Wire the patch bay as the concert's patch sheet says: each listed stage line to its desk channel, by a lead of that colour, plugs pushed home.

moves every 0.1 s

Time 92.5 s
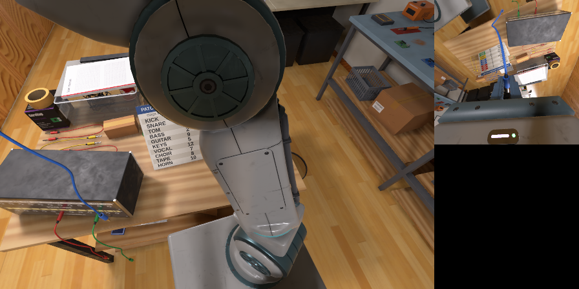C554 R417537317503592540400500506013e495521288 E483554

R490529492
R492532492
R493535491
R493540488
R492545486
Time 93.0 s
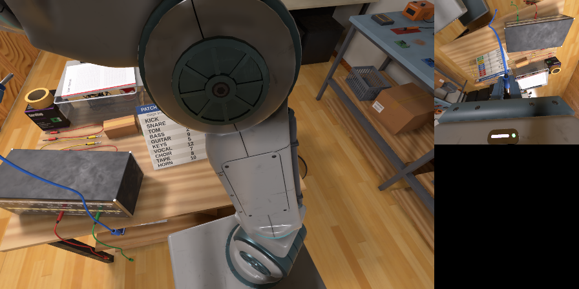C554 R412556312503592540400500506013e497520287 E483554

R490552485499499501500
R487558485
R486562486
R484564488500499500500
R485565489e476510512
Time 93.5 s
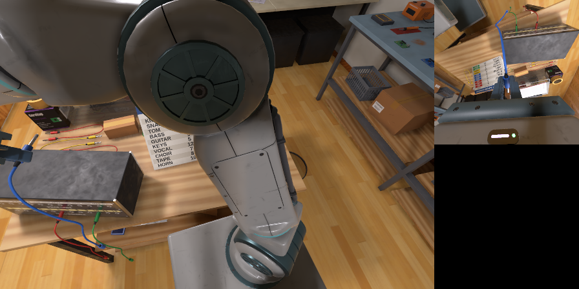C554 R406587304502592540400500505013e492522288 E483554

R486564489
R487564490
R487564489
R485564490
R482563490499499500500
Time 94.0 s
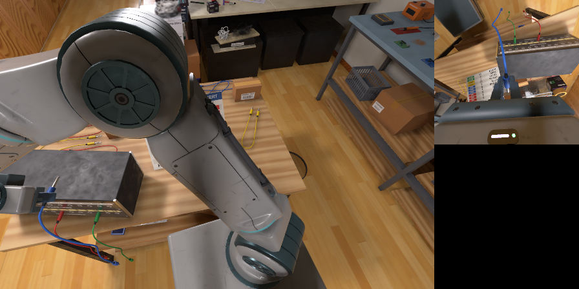C554 R398621299502592540400500505013e475530293 E483554

R479562490e459530507
R477562491e458534506
R477563493500499501500e459537502
R478563495e461539500
R480562499
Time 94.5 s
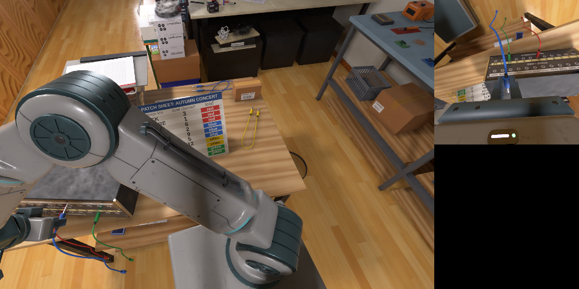C554 R387655295502592540400501504013e453549295 E483554

R482560503
R485555505
R487549505
R488542503e482533501
R488536501
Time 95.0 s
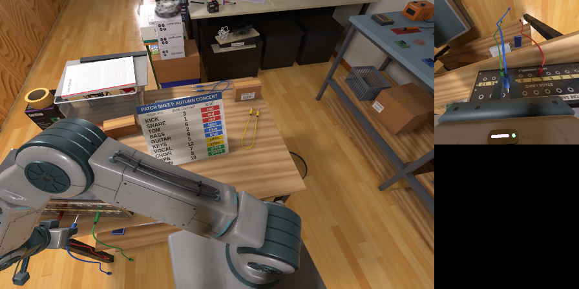C554 R379683296502592540400500504013e439569294 E483554

R490532502
R492531505
R495528509
R498524510
R500516508
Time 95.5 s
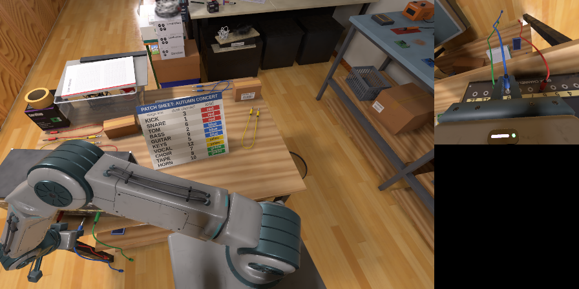C554 R376698299501592540400500503013e434582294 E483554

R500509506
hold
R500501501
hold
hold
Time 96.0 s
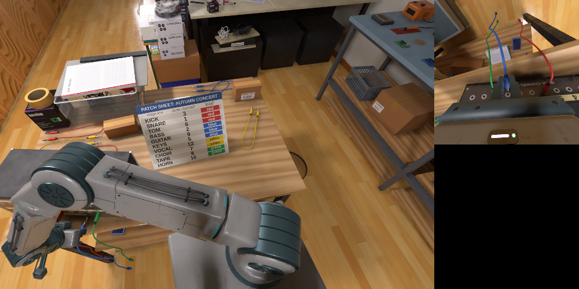C554 R375701301501592540400500503013e433584295 E483554

hold
hold
hold
hold
hold
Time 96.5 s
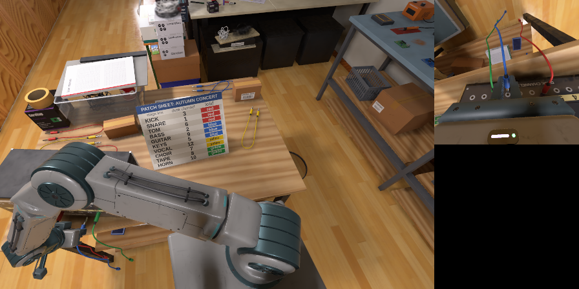C554 R375701301501592540400500503013e433584295 E483554

hold
hold
hold
hold
hold
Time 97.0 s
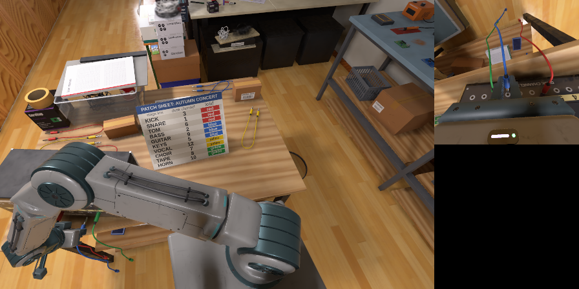C554 R375701301501592540400500503013e433584295 E483554

R501500502
R501500504500499500500
R501500506
R501501506
R502501506501500500500
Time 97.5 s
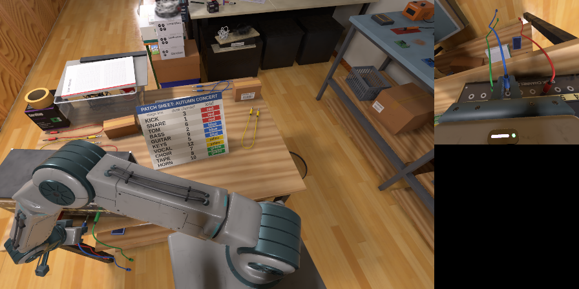C554 R376702303501592540400500503013e434583296 E483554

R502501506
R501500506
R500499506
R500499506
R500500506
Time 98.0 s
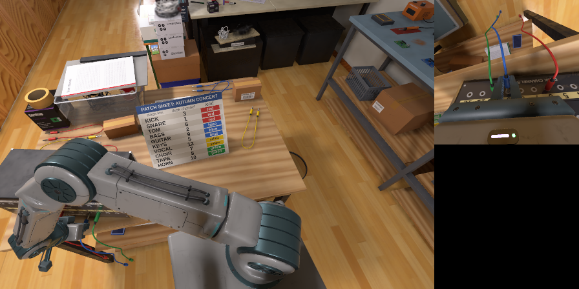C554 R376702306501592540400500502013e434583297 E483554

R501500507
R501499506
R500499506500499500500e502500507
R501499507
R500499509
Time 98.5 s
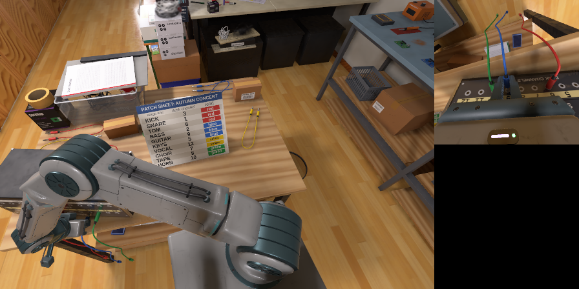C554 R376702309501592540400500502013e435583300 E483554

R500499509
R500499508
R500499509
R500499511
R500500513
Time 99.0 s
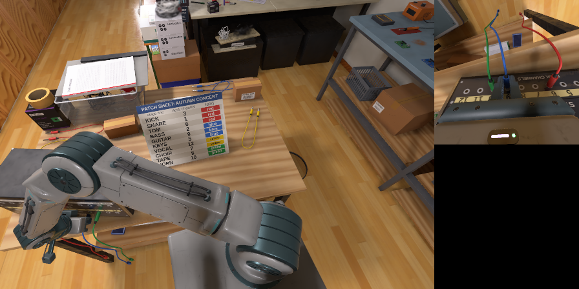C554 R376702311501592539400500502013e435583301 E483554

R500500515
R500500516
hold
hold
hold
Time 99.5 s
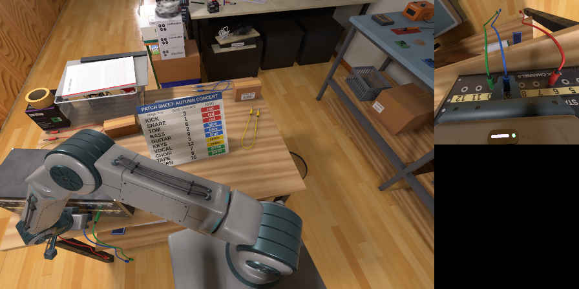C554 R376702313501592539400500502013e435583303 E483554

hold
hold
hold
R500500507
hold
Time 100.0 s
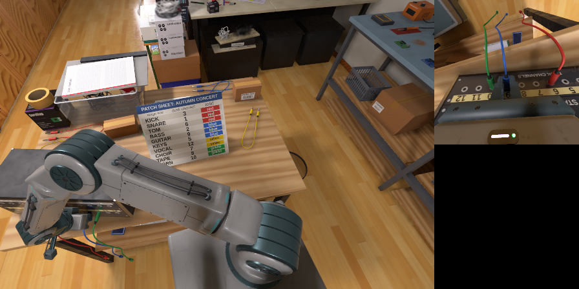C554 R376702313501592539400500502013e435583303 E483554

hold
hold
hold
hold
hold
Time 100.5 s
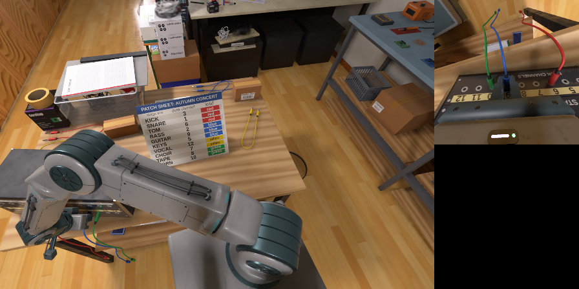C554 R376702313501592539400500502013e435583302 E483554

hold
hold
hold
hold
hold
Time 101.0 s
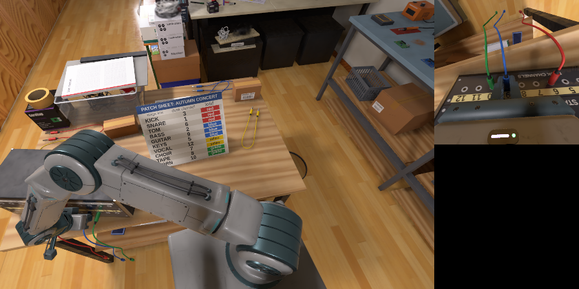C554 R376702313501592539400500502013e435583302 E483554

hold
hold
hold
R500499505501500500510
R500499502
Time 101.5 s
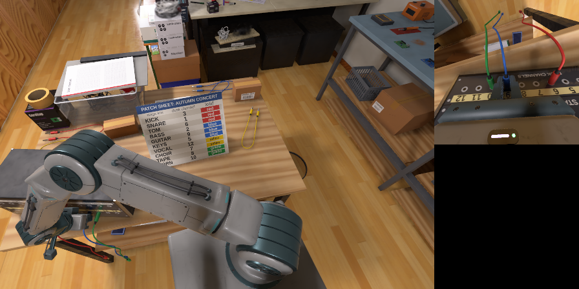C554 R376702314501592540400500502023e435583303 E483554

R500500498501500500500
R500499496
R500492493
R502482489
R507463487497500500500
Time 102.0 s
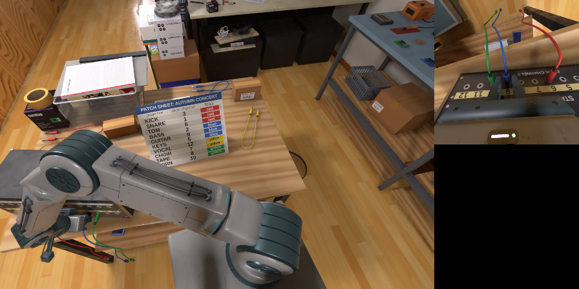C554 R376700311501592540400500502023e436581300 E483554

R513445491494501500503e523455513
R520435506491501500500e536447526
R527433519489502500504e546447533
R530433526487502500500e553451535
R531433527487502500503e556456531
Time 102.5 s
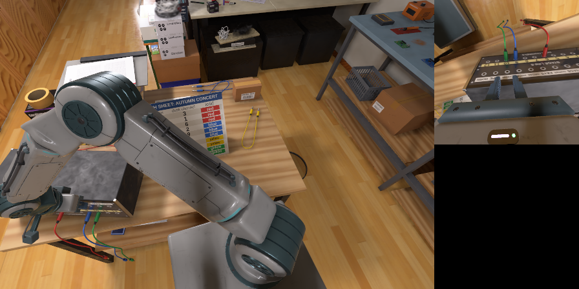C554 R387666314500597525400499504027e455555312 E483554

R533435528488502500500e557461526
R536439530489503500500
R542448537491503500500
R548460545494502500503
R553475551499502499500e549479506
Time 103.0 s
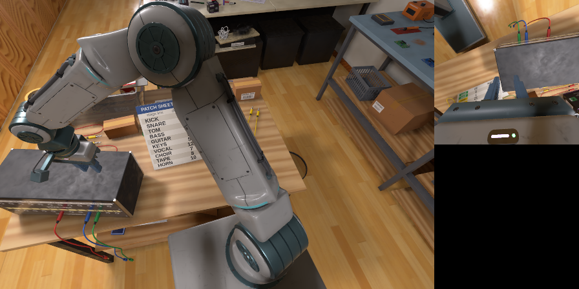C554 R405639330500600509400499508030e485537321 E483554

R556488554503502499500e544483503
R558496555504502499500
R558499556505502499500
R558500556506502498500
R558500556506502498503e529494500
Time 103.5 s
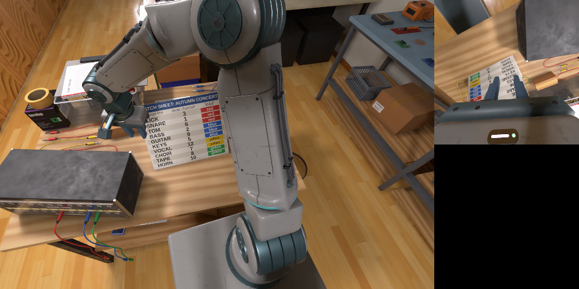C554 R437634361501599515401500511030e504529321 E483554

R558499556506502499500e528496502
R558499556506502499503e526498503
R557499555506502499500
R557500555506502499500
R557500555506502499500
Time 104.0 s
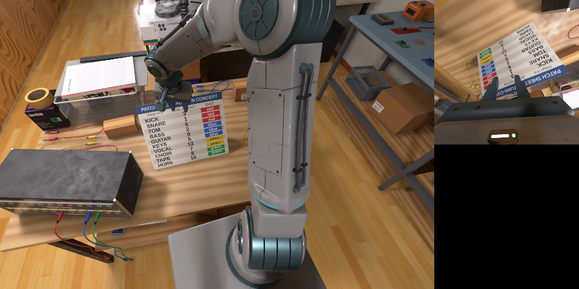C554 R468634390503597525401500515035e518529323 E483554

R558499555506502499500
R558499555506502498500e523509515
R558499555506502498503e524512518
R557499556506502499500e524514518
R557499555506502499500e523516519
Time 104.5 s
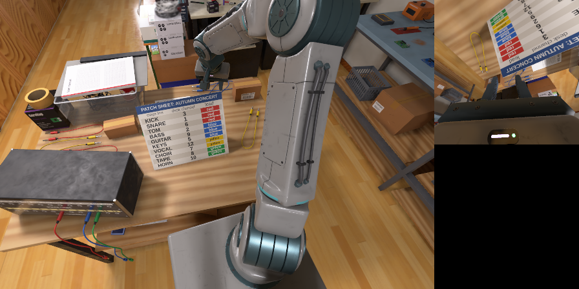C554 R498634419506594534402500518038e530534331 E483554

R557499555506502499500e523519520
R557500555506502499500e523522521
R557500555507502499500e523526523
R557502555507502498503e523530524
R553514551506502498500
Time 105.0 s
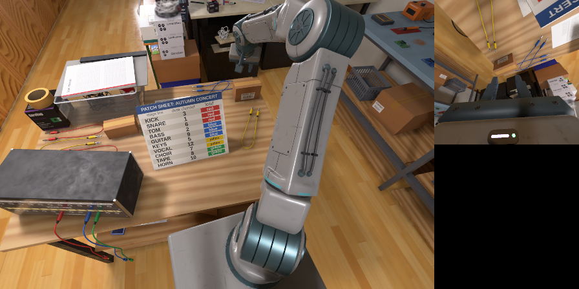C554 R529634447510589544402500522041e543547343 E483554

R546530545505501499500
R531550532504501500500
R518565519
R506574508
R500578502e493538522
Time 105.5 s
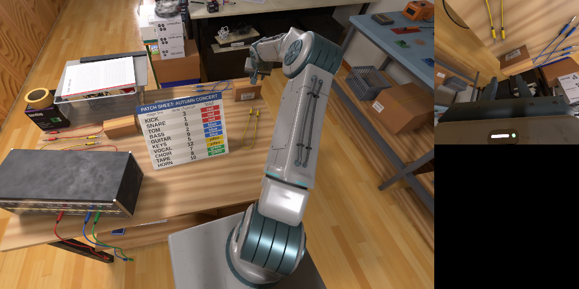C554 R545661462511587548403500523041e547568357 E483554

R498579500e491542522
R497578500e489546521
R497575500e487547518
R497568499e489547515
R497550499e492536509
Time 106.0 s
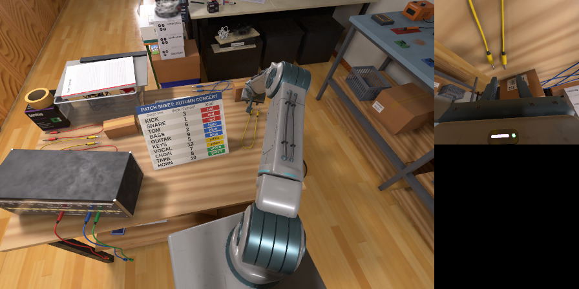C554 R545701462511587548403500523041e543592367 E483554

R498531499
R498514500
hold
hold
hold
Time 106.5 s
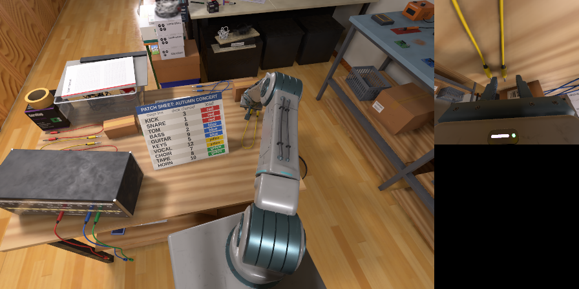C554 R544709462511587548403500523041e541599368 E483554

R499500499500500500495
R500502498500501500500
R501503497500502500500
R501504496500502500494
R501504496500502500500
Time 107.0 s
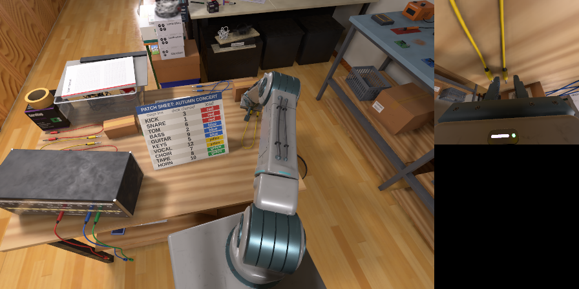C554 R545710460512587548403500525030e540598368 E483554

R501504497500502500500
R501505498500502500500
R501506499
R500506500
R500506500
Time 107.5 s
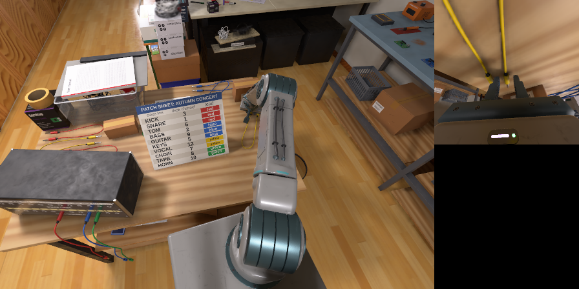C554 R545713460513587548404500528030e538600369 E483554

R500505500
R500505502
R501504503
R502504504
R502503505501500499500
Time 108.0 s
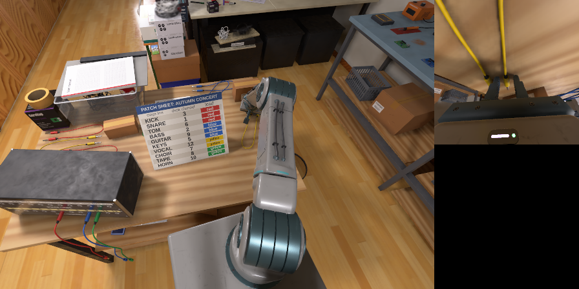C554 R545716461513587548404500528030e539603369 E483554

R501504504
R501504504
R500500500
hold
hold
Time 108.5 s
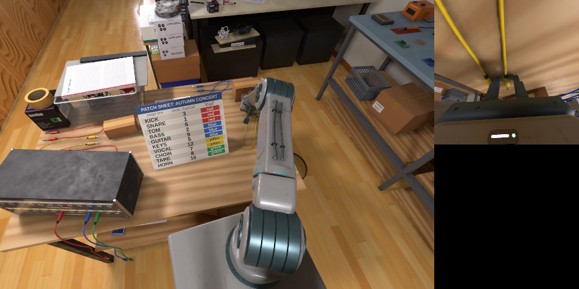C554 R546716461514586548404501528030e538604369 E483554

hold
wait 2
R499502500
R499502500500500500470
R499503500
hold
